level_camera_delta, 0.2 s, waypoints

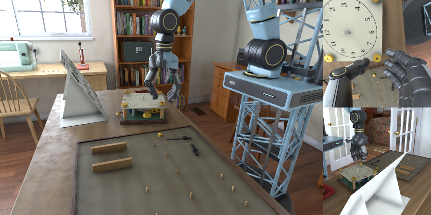R 10 270 803, -1 100 0, 100 1 1, 36, tips 0 -31 176, 30 29 178, 0 29 178, -30 29 178. Base. Camera 396, 1 38 93, 100 -2 0

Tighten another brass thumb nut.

R499507500500500500499t500500500i500500500m500500500r500500500 B500500500
